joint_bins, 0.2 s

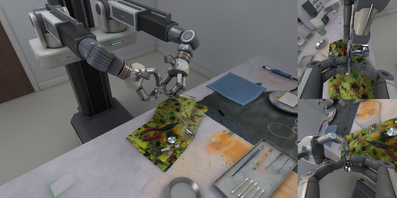R joints 0 91 165 47 -76 67, 697 7 130, 25 71 -66, 39 -70 -60, 15, tips 0 -17 130, 12 15 131, -12 15 130. L joints 4 86 171 52 -72 -22, 718 34 101, 32 -73 -60, -91 -6 -42, 5, tips 0 14 130, 12 -7 131, -12 -7 131. Torso joints 596. Camera 1149 -351 543, -65 44 -62, 59 81 -3

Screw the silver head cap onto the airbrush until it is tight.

128 127 129 128 129 47 29 128 128 128 128 128 128 128 128 128 128 128 128 128 128 128 0 128 128 128 128 128 128 128 128 128 128
